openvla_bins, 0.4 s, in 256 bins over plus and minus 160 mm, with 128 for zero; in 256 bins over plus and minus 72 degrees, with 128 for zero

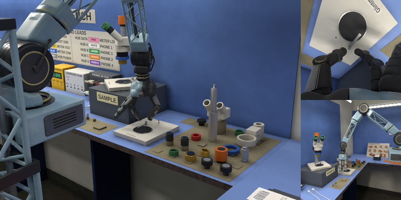R -25 72 1617, 4 93 37, -99 -1 14, 22, tips 0 -24 175, 30 124 157, 0 21 178, -30 123 158. Base. Camera 599, -2 -96 -29

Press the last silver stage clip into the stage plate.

65 117 135 128 128 129 37 128 128 128 128 129 128 128 128 128 128 128 128 128 128 128
